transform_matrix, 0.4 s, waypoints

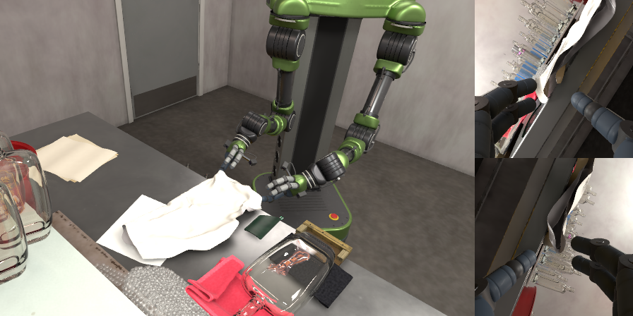R 454 -461 771, 92 -39 1, 19 46 87, 37, tips 0 -28 146, 12 26 147, -12 26 147. L 577 -344 762, 48 -87 10, -34 -29 -89, 36, tips 0 27 145, 12 -26 147, -12 -26 146. Camera 1350 -570 1403, -83 13 -55, 11 99 7
right matrix: 0.339 0.191 0.921 0.454 0.796 0.463 -0.389 -0.461 -0.501 0.865 0.005 0.771; gripper: 0.037; thumb: 0.000 -0.028 0.146; index: 0.012 0.026 0.147; middle: -0.012 0.026 0.147
left matrix: -0.808 -0.342 0.479 0.577 -0.393 -0.293 -0.872 -0.344 0.439 -0.893 0.102 0.762; gripper: 0.036; thumb: 0.000 0.027 0.145; index: 0.012 -0.026 0.147; middle: -0.012 -0.026 0.146

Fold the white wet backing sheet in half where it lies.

right matrix: 0.307 0.182 0.934 0.459 0.850 0.390 -0.355 -0.458 -0.429 0.903 -0.035 0.772; gripper: 0.028; thumb: 0.000 -0.023 0.146; index: 0.012 0.021 0.147; middle: -0.012 0.021 0.147
left matrix: -0.845 -0.279 0.456 0.577 -0.393 -0.253 -0.884 -0.345 0.363 -0.926 0.104 0.763; gripper: 0.026; thumb: 0.000 0.024 0.145; index: 0.012 -0.023 0.147; middle: -0.012 -0.023 0.147
